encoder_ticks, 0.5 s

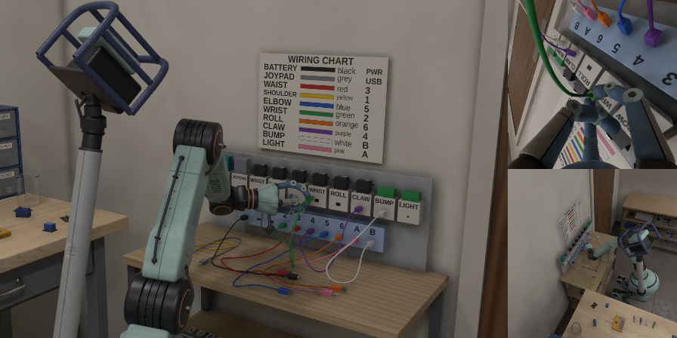R joints -20 14 107 -107 76 45, 602 -32 179, 67 -74 -4, 75 67 -1, 18, tips 0 28 101, 12 3 142, -11 2 142. Torso joints 48. Base. Camera -942 -800 652, 83 51 -22, 53 -85 1
1816,2209,3265,828,2912,2555,18,0,28,101,12,3,142,-11,2,142,48,0,0,2048

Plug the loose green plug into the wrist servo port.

1834,2234,3250,805,2890,2563,4,0,28,101,-6,1,133,6,-1,132,48,0,0,2048
